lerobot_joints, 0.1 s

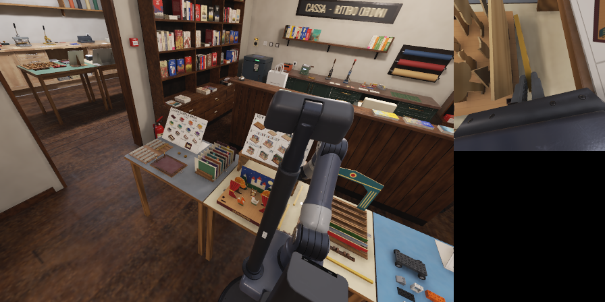R joints -11 47 94 62 38 -139, 519 214 121, 15 59 -79, 97 9 25, 11. Torso joints 582. Base. Camera -453 137 972, 73 35 -58, 49 -87 9
{"j1.pos": -11.0, "j2.pos": 47.2, "j3.pos": 94.3, "j4.pos": 62.3, "j5.pos": 38.4, "j6.pos": -139.2, "grip.pos": 10, "t1.pos": 582.2, "forward.pos": 0.0, "left.pos": 0.0, "turn_left.pos": 0.0}

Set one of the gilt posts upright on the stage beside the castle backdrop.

{"j1.pos": -18.0, "j2.pos": 41.8, "j3.pos": 93.4, "j4.pos": 51.4, "j5.pos": 31.9, "j6.pos": -130.2, "grip.pos": 0, "t1.pos": 582.1, "forward.pos": 0.0, "left.pos": -0.1, "turn_left.pos": 0.0}
